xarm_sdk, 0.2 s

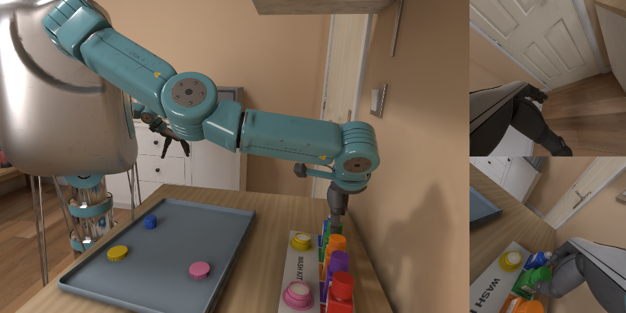R 523 -502 114, 0 0 -100, 71 70 0, 19, tips 15 23 124, 15 71 125, 7 44 74. L 336 368 43, 0 0 -100, -100 0 0, 96, tips 15 12 123, 21 -106 124, 4 -106 125. Base. Camera 111 -915 419, 37 89 -28, 93 -38 2
right.set_servo_cartesian([523.2, -502.1, 113.8, -180.0, -0.1, 134.6])
right.set_gripper_position(167)
right.move_thumb(15.3, 23.4, 124.4)
right.move_index(15.0, 71.0, 125.4)
right.move_middle(6.5, 43.6, 74.2)
left.set_servo_cartesian([335.6, 368.5, 43.4, 180.0, 0.0, -90.0])
left.set_gripper_position(850)
left.move_thumb(15.2, 12.0, 123.1)
left.move_index(21.2, -105.6, 124.2)
left.move_middle(4.1, -106.2, 125.3)
base.move(0.0, 0.0, 0.0)

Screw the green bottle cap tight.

right.set_servo_cartesian([523.1, -502.5, 113.3, -180.0, -0.1, 129.0])
right.set_gripper_position(0)
right.move_thumb(15.3, 31.1, 123.9)
right.move_index(16.0, 63.3, 124.9)
right.move_middle(6.5, 43.7, 74.4)
left.set_servo_cartesian([335.6, 368.5, 43.6, 180.0, 0.0, -90.0])
base.move(0.1, -0.1, 0.0)
